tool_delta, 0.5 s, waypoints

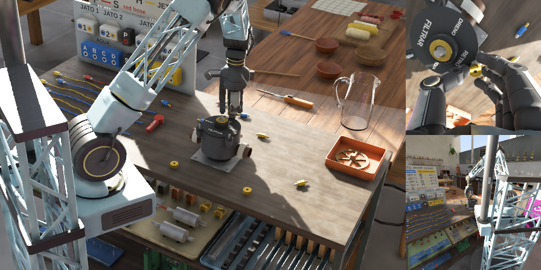R 138 1040 1700, 0 100 0, -8 0 100, 22, tips 0 -19 175, 30 13 176, 0 26 179, -30 13 175. Base. Camera 2010, 2 56 83, 100 -4 0

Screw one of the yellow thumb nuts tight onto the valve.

R503502500500500614485t500511496i500499501m500485496r500499501 B500500500
